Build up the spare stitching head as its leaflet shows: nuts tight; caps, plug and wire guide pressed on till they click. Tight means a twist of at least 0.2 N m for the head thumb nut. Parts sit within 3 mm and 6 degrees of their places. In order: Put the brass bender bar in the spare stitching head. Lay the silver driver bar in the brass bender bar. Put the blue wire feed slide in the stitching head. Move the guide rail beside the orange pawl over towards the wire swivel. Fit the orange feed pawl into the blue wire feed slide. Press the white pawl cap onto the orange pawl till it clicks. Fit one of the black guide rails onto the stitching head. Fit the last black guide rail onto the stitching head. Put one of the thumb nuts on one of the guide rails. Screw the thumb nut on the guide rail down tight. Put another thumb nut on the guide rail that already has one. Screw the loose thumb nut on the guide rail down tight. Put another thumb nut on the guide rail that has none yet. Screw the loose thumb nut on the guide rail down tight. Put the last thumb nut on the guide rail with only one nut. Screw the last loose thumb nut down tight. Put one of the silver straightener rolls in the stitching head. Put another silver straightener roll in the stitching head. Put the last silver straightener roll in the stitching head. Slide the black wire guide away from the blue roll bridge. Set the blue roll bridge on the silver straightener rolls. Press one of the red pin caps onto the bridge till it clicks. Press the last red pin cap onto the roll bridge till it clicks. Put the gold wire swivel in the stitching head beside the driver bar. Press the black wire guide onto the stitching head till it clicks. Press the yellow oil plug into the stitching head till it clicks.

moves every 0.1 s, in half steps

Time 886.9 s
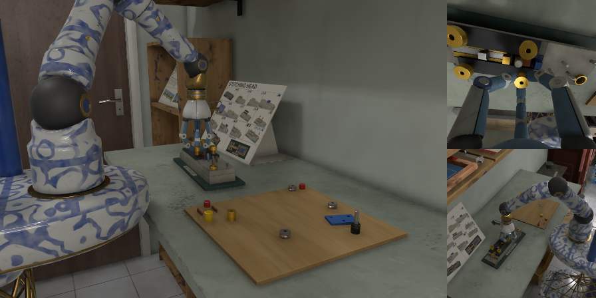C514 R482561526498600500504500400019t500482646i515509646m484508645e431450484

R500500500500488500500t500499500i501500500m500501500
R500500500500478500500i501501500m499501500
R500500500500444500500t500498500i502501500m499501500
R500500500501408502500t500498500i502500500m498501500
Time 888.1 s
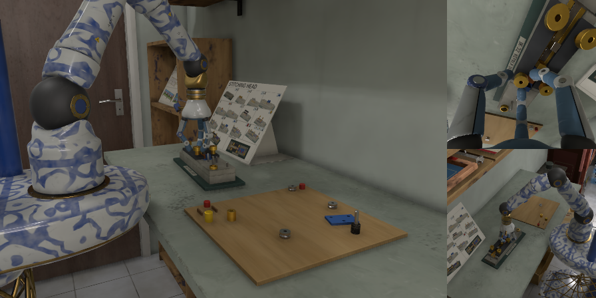C514 R481561526499600500592501540033t500475647i522512647m479513646e443447475

R502500499501388502500
R502500499501390502500
R499500498503390500500
R500498500502390499500
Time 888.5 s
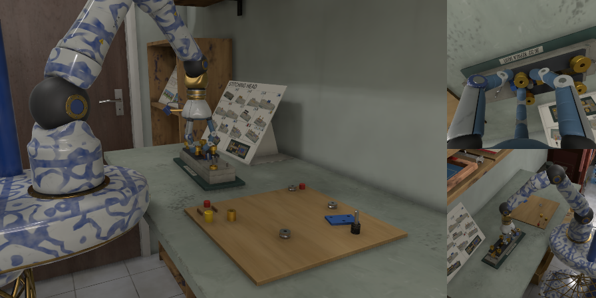C514 R481561526498600500534501594033t500475647i522512647m479512647e448447472

R500498500500388500500
R500500500500388500500
R500500500501390502500
R500500500501390502500
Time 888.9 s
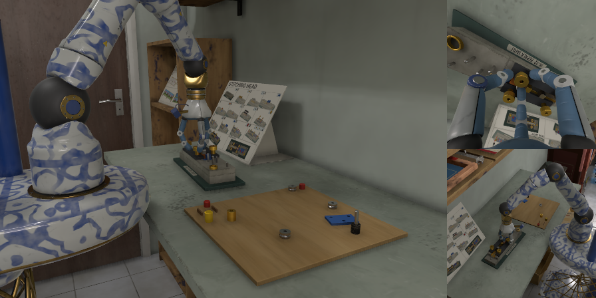C514 R481561526498600499454500589033t500475647i522512647m479512647e453447469

R500500500501388502500
R500500500502388499500e516504488
R502498499502390499500
R499498498500390500500
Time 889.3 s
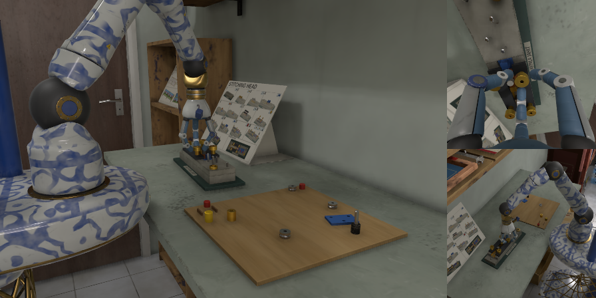C514 R481561526498600499404499527033t500475647i522512647m479512647e457448466

R502500499501390502500
R500500500501390502500
R500500500500390500500
R500500500500388500500t500503500i497499500m503498500
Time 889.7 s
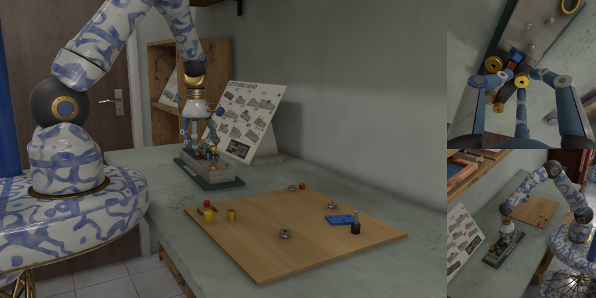C514 R481561526498600499415498448033t500475647i522512647m479512647e463450463

R500500500501388502500t500505500i496498500m505497500
R500500500501396502500t500505500i496498500
R500500500503436500500t500505500i496497500m505497500
R500500500502484499500t500505500i496497500m501500500
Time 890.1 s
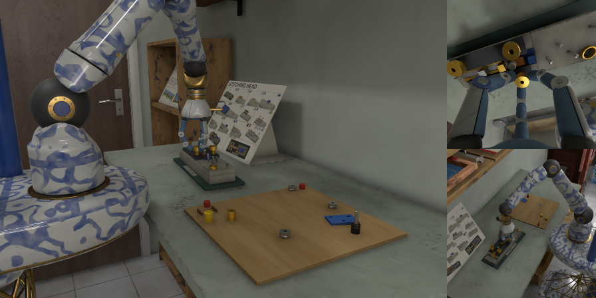C514 R481561526498600500458499409023t500481647i518510647m483510647e469452460

R500500497500544500500t500505500i495497500m500500499
R502500499500590500500t500503498i496498498m506497497
R500500500500610500500t500508496i490496495m513492494
R499500498497612500500t500513493i483492490m519488490
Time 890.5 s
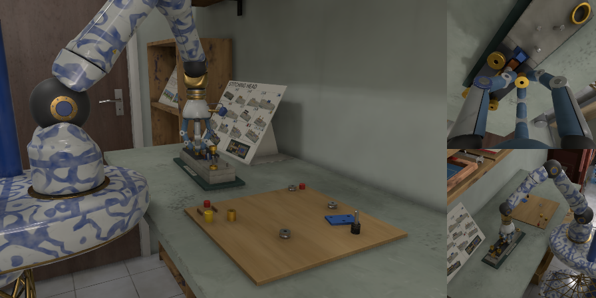C514 R481561526498600500413498451020t500482647i516509647m484509647e465450462

R500498500497612500500t500515492i481491488m520487488
R500498500500614500500i481491489
R500498500500612500500m519488489
R500498500499612498500t500514493
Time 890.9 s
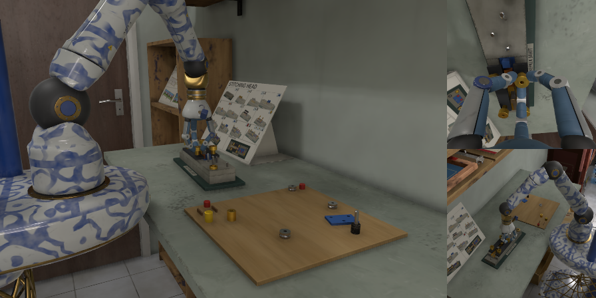C514 R481561526498600500405498532019t500483646i516509646m484509646e459448465

R500498500497612500500
R500498500500612500500e469494518
R500498500500614500500
R498496501497612500500
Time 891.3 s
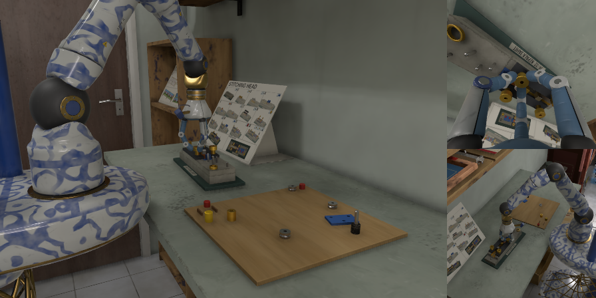C514 R481561526498600500460499592019t500483646i516508646m484509646e453447468

R501498502497612500500
R501498502499612498500
R500498500500612500500
R500498500498614501500
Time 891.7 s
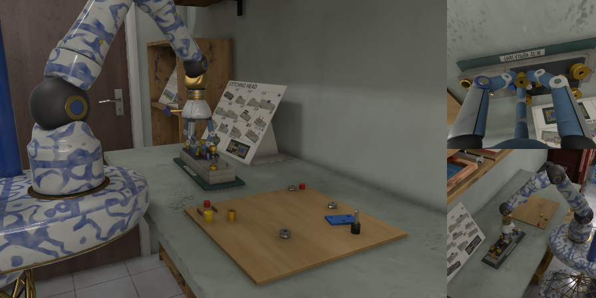C514 R481561526498600500541501591019t500483646i516508646m485509646e448447472

R500498500498614501500
R500498500497612500500
R500498500497612500500
R500498500499612498500
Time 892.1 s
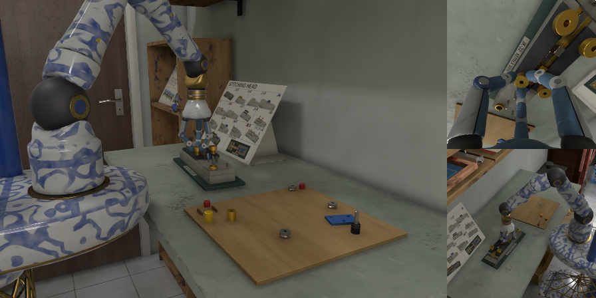C514 R481561526498600499595502531019t500482646i516508646m484509646e444447475

R500498500499612498500
R500498500498612501500i481493490m518488490
R500498500498614501500
R502498499497614500500e470506520
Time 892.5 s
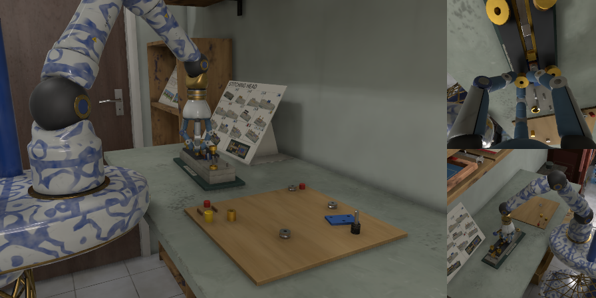C514 R482561526497600500587502450019t500483646i515509646m484508647e439448478

R502500499497612500500
R500500500497612500500
R499500498497612500500
R499500498497606500500
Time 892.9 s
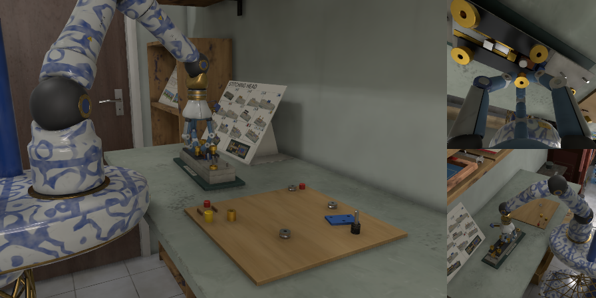C514 R482561526498600499523500403019t500483646i515509646m484508647e434450482

R499500498499566498500
R499500498499524498500
R499498498500504500500
Ri483491490m519489489
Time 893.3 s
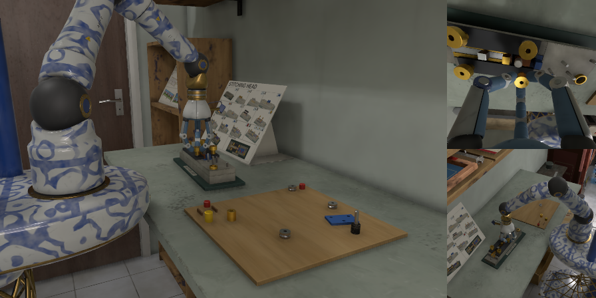C514 R482561526498600500503500400019t500483646i515509646m484508647e431450483

Rt500511495i487493493m515491492
R499498498500496500500t500504498i495498498m505497498
R499498498500492500500t500499500i500501500m499500500
R500498500500488500500t500499500i501501500m499501500
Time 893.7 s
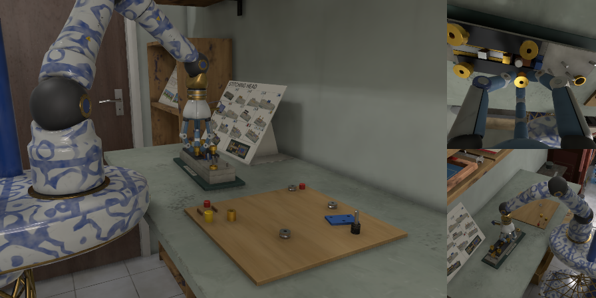C514 R482561526498600499506500400022t500481647i516510646m482508647e432450483

R500498500500480500500t500499500i501501500m498501500
R500498500502446499500t500498500i502501500m498502500
R500498500503410500500t500495500i504502500m495503500
R502500499503392500500t500495500i505502500m497503500
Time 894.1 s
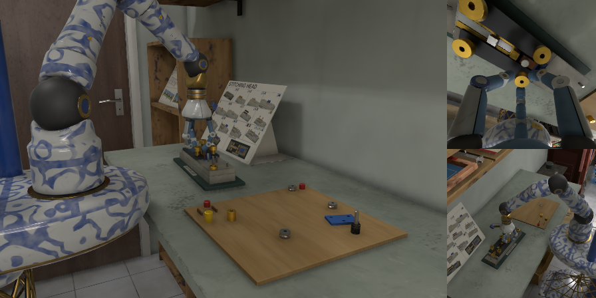C514 R482561526498600500552501414029t500477647i519511647m479510647e434449481

R502500499503388500500i503502500
R500498500503390500500
R500498500503390500500m500501499
R500498500502390499500
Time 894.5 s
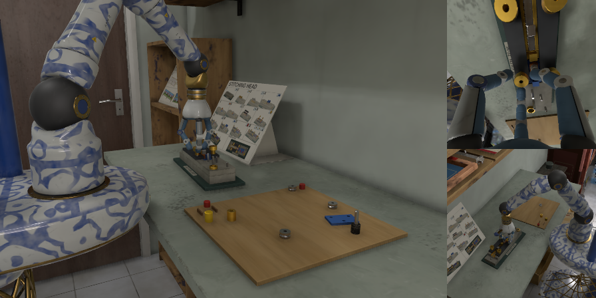C514 R482561526498600500598502479034t500475647i521513647m478512647e440448477

R500498500502388499500
R500500500501388502500
R500500500501390502500
R500500500501390502500
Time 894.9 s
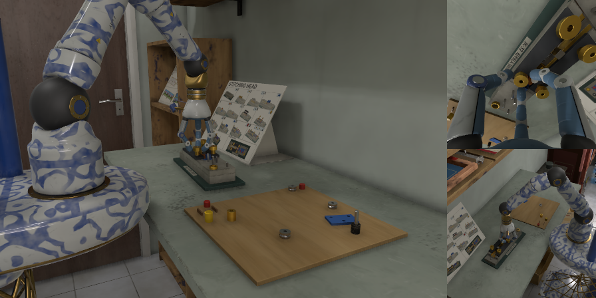C514 R481561526498600499582502557034t500475647i521513647m478512646e444447474

R500498500502390499500
R500500500502390499500
R500500500501390502500
R500500500501388502500
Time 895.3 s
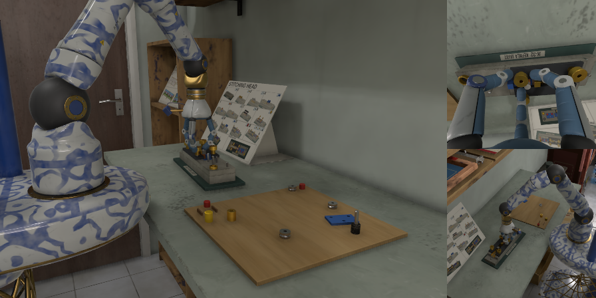C514 R481561526498600499514501599034t500475647i521513647m478512646e449447471

R502500499501388502500
R499500498500390500500
R500498500502390499500e517500490
R500500500503390500500
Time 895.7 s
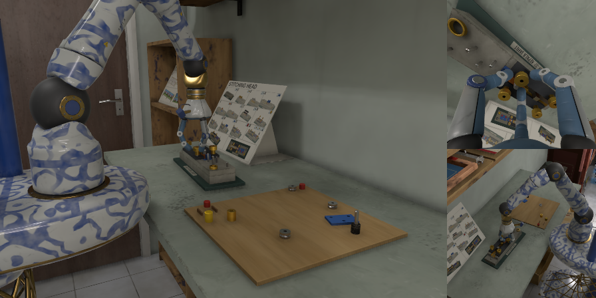C514 R481561526498600500437499578034t500475647i521513647m478512646e454447468

R500500500501390502500
R502500499500390500500
R500498500500388500500
R500500500500388500500
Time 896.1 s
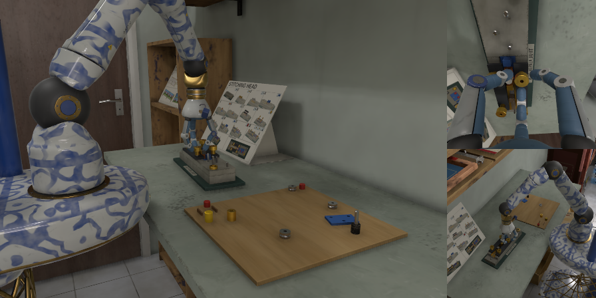C514 R481561526498600499400498506034t500475647i521513647m478512646e459448465

R500500500501390502500
R500500500501390502500
R499500498503390500500t500503500i498498500m502499500
R500500500503390500500t500505500i496497500m504498500
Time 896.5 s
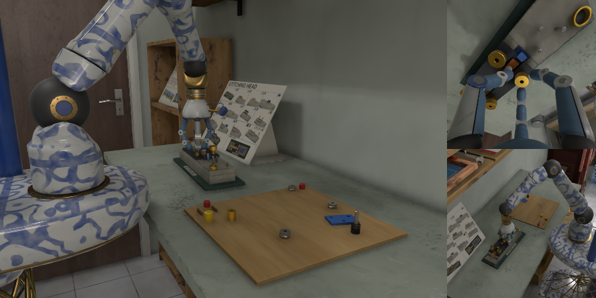C514 R481561526498600500427498432032t500476647i521512647m479512646e465450462

R502500499500396500500t500505500
R500500500500434500500t500505500i496497500m504498500
R500500500500484500500t500505500i496497500m504498500
R500500500500544500500t500505500i496497500m504498500
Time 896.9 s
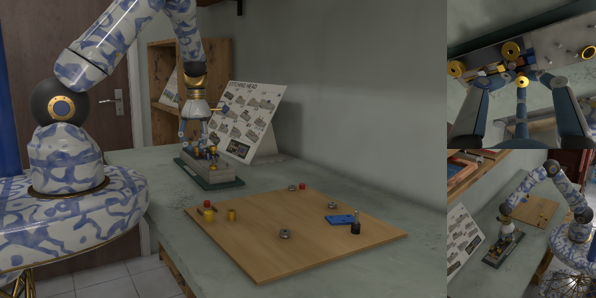C514 R481561526498600499454498411023t500481647i517509647m483510647e469452460

R500500500500588500500t500502499i497498499m503498499
R500500500500608500500t500508496i490495495m509493495
R499500498500614500500t500513493i482492489m516489490e464486519
R500498500499614498500t500515492i480491488m518488489
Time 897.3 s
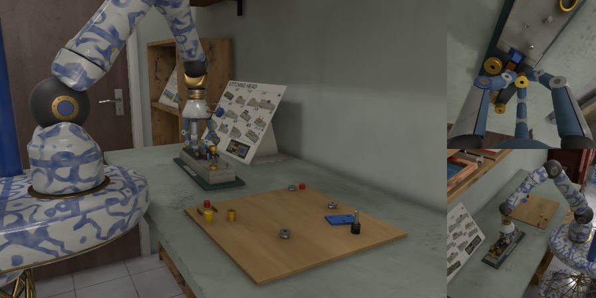C514 R481561526498600500404498471020t500483646i516508646m484510646e463450463

R500498500499614498500
R500498500500612500500m517489490
R500498500500612500500
R498498501498612501500
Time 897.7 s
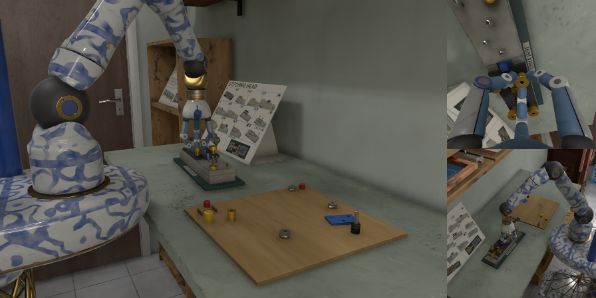C514 R481561526498600500414498551019t500483646i516508646m484510646e457448466

R500496503497612500500
R501498502497614500500
R501498502499614498500
R501498502500612500500
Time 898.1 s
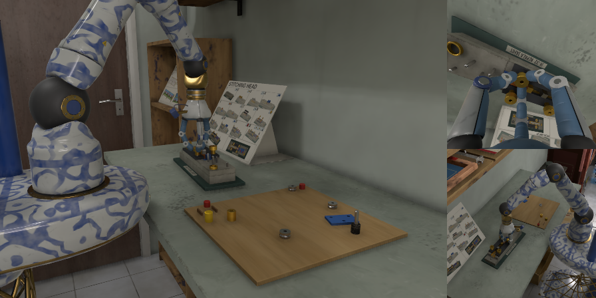C514 R481561526498600499480500598019t500483646i516508646m484509646e452447469

R501498502500612500500
R501498502497612500500
R501498502497612500500i481493489m516489490
R501498502500614500500
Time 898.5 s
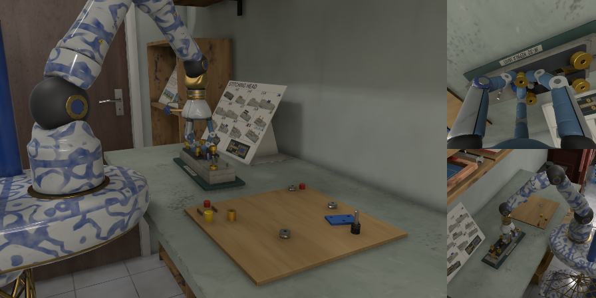C514 R481561526498600499559502581019t500482646i515508646m484509646e448447472

R502498499500614500500
R502498499497612500500e471502519
R502498499497612500500
R500498500497614500500
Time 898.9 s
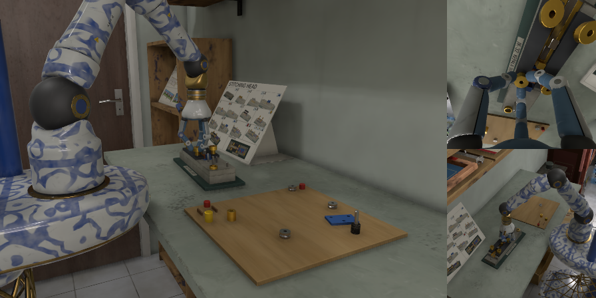C514 R481561526498600499599502511019t500483646i515508646m484509646e442447476

R502498499497612500500
R502498499497612500500
R500498497499614498500
R500498497499612498500i482492491
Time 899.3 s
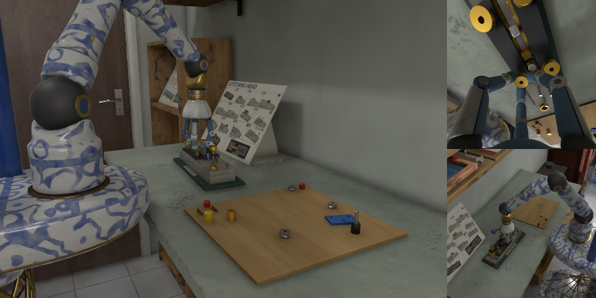C514 R482561526498600500575501434019t500483646i515508646m484509646e438448479

R499498498497612500500
R499498498497612500500
R499500498497606500500
R499500498498566501500
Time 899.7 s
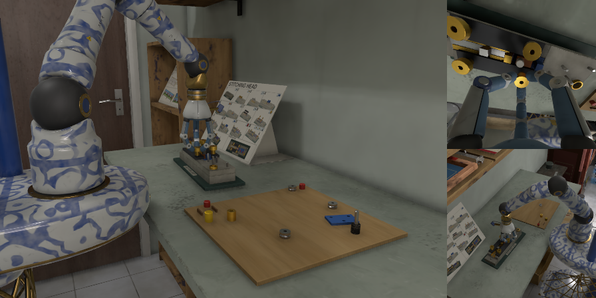C514 R482561526498600500507500400019t500483646i515508646m484509646e432450483

R499498498500524500500
hold
hold
R499498498500496500500t500511495i486494493m513492493
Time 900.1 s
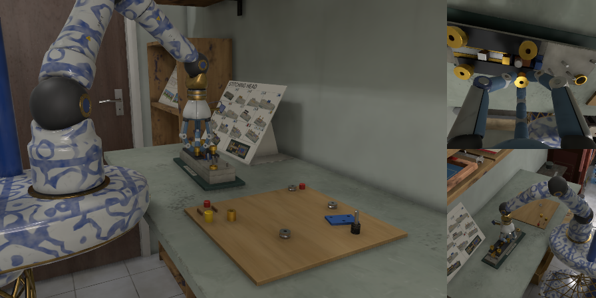C514 R482561526498600500503500400019t500483646i515508646m484509646e432450483

R499498498500492500500t500504499i495498498m504497498
R499498498500488500500t500499500i501500500m499500500
R499498498500478500500t500499500i501501500m499501500
R500498500500444500500t500498499i501501500m499501500
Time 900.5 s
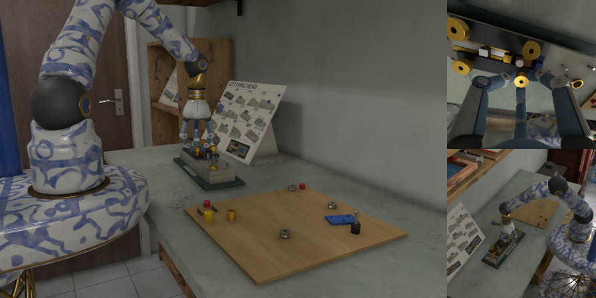C514 R482561526498600500517500401023t500480647i517510647m482509646e432450483

R500498500501410502500i502501500m498502500
R500498500503392500500t500496500i503501500m497502500
R500498500503388500500t500497500m497502500
R500498500503390500500t500497500i503502500m498501500e518496487
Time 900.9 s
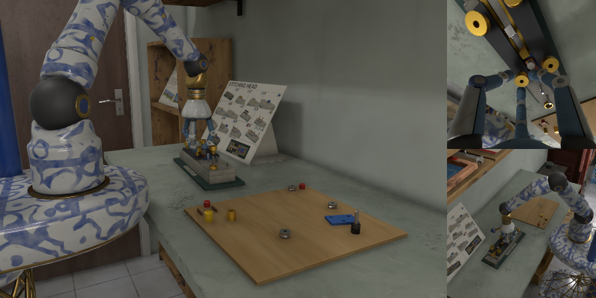C514 R482561526498600499581501442030t500477646i520511647m479511646e437448479

R500500500503390500500m499501500
R500500500503388500500t500499500
R502498499502388499500
R502498499500390500500
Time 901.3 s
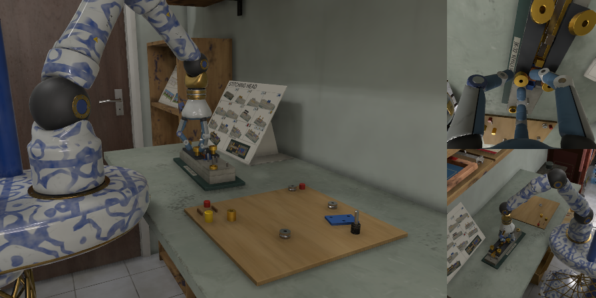C514 R482561526498600500598502520032t500476646i521512647m479512646e441447476

R500500500501390502500
R500500500501390502500
R500500500503390500500
R500498500503390500500
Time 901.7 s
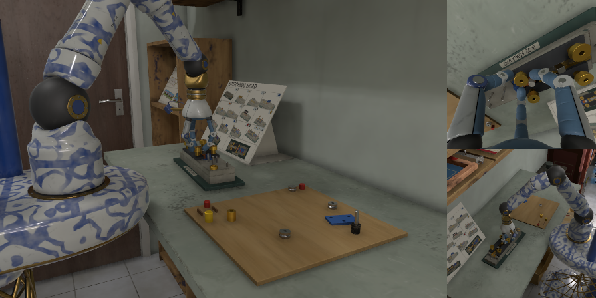C514 R481561526498600500552501585032t500476646i521512647m479512646e446447473

R500498500500388500500
R500500500500388500500
R500500500501390502500
R500500500503390500500
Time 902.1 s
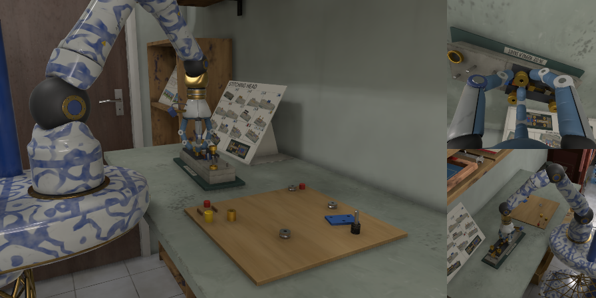C514 R482561526498600499473500596032t500476646i521512647m479512646e451447470

R500500500502390499500
R499500498500390500500
R500500500500390500500
R502500499501390502500
